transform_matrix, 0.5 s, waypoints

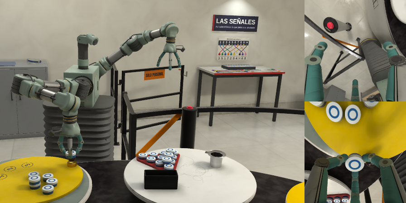R 75 -633 198, 0 0 -100, -18 98 0, 40, tips 0 -29 146, 23 13 146, -24 14 146. L 560 102 500, 0 0 -100, 0 -100 0, 142, tips 0 82 147, 71 -41 147, -71 -41 147. Base. Camera 394 -2067 837, 3 97 -26, 100 -2 4
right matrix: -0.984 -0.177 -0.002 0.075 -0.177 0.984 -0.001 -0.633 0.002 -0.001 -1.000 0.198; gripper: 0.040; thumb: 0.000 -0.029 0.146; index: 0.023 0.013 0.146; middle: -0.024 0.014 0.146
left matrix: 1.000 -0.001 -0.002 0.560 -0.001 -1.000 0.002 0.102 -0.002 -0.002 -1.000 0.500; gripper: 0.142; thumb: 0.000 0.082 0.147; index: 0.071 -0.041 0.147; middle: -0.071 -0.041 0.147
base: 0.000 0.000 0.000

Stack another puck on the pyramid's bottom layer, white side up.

right matrix: -0.728 -0.685 -0.003 0.264 -0.685 0.728 -0.002 -0.546 0.003 0.001 -1.000 0.199; gripper: 0.025; thumb: 0.000 -0.020 0.143; index: 0.011 0.006 0.141; middle: -0.012 0.007 0.141
left matrix: 1.000 0.000 -0.001 0.560 0.000 -1.000 0.001 0.102 -0.001 -0.001 -1.000 0.500
